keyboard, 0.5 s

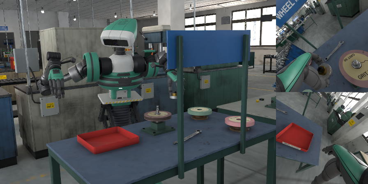R -413 244 1433, 1 100 0, 32 0 -95, 96, tips 15 -12 123, 21 106 124, 4 106 125, -13 107 122, -28 104 102. L 198 288 1524, 0 100 -1, -56 1 83, 52, tips 15 -13 125, 24 -80 125, 6 -79 125, -10 -43 56, -22 -41 51. Base. Camera 475, -1 17 99, 100 4 0

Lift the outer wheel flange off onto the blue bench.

L> d27 f87 w12 x15
